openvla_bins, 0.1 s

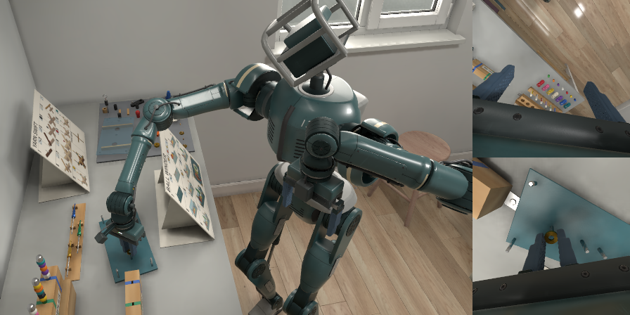R -338 293 1370, -2 77 63, -90 -30 33, 20. L 158 125 941, -2 78 63, 71 45 -54, 110. Base. Camera 1932, 2 -78 -63

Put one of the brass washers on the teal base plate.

128 130 130 128 128 128 0 128 128 128 128 128 128 255 128 128 128
